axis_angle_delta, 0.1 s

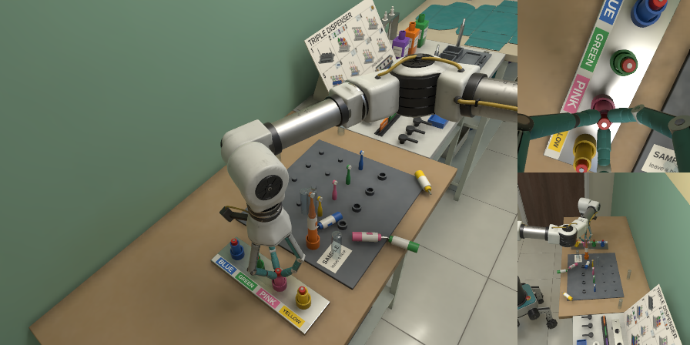R 598 -154 917, -2 -4 -100, -58 -82 4, 10, tips 0 -11 198, 10 6 199, -11 6 199. Base. Camera 452 269 1610, 25 -70 -67, -96 -24 -11

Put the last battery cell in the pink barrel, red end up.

position: 0.0 0.0 -0.2; rotation: 0.04 0.10 0.99 0.7; gripper: 1.2; thumb: 0.0 -0.1 -0.1; index: 0.2 0.1 -0.1; middle: -0.1 0.1 -0.1
base: 0.0 0.0 0.0
